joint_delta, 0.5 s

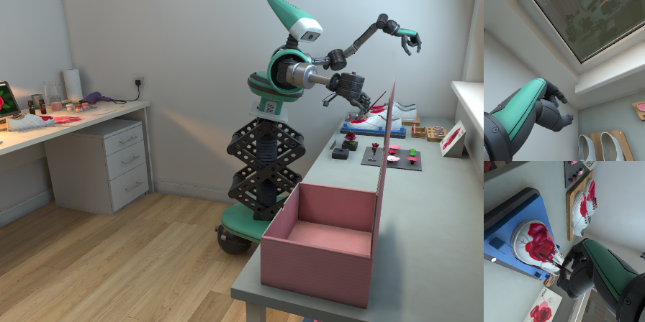R joints 96 40 -100 138 19 -88 16, 465 -66 98, 69 -49 -53, 47 86 -20, 0, tips 18 35 107, 19 53 108, 7 44 67, -10 42 59, -22 41 54. L joints 99 25 -48 82 38 -86 37, 699 126 365, 35 0 -94, -94 1 -35, 13, tips 15 -27 124, 15 -67 125, 6 -43 74, -10 -40 66, -21 -39 60. Torso joints 165. Base. Camera 51 -1978 519, -10 94 -34, 99 10 -2

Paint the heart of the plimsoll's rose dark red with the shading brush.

R505499509471512511483500t501504499i500496498m500500500r500500500l501500499 L500500500500500500500501t500500500i500500500m500500499r500500500l499500500 B500500500
